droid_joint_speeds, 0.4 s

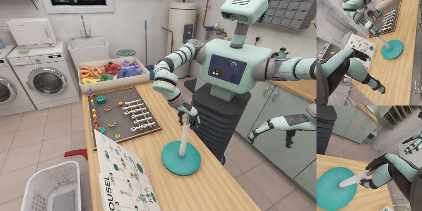R joints 87 18 -48 49 139 -110 -31, 523 40 225, 0 0 -100, -42 91 0, 29, tips 13 18 104, 18 60 106, 3 60 105. L joints -65 138 73 78 164 -72 -31, 503 295 308, 1 1 -100, -47 88 0, 81, tips 13 10 103, 18 -89 104, 3 -90 105. Torso joints 310. Base. Camera 935 231 647, -61 -51 -60, -66 75 2

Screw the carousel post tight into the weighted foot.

[-0.01, 0.01, -0.01, 0.03, -0.03, 0.03, 0.01, 0.75, 0.000, -0.005, 0.000, 0.000, 0.009, 0.001, 0.000, -0.012, 0.000, 0.00, 0.00, 0.00, 0.00, 0.00, 0.00, 0.00, 0.00, 0.000, 0.000, 0.000, 0.000, 0.000, 0.000, 0.000, 0.000, 0.000, 0.000, 0.000, 0.000, 0.000]
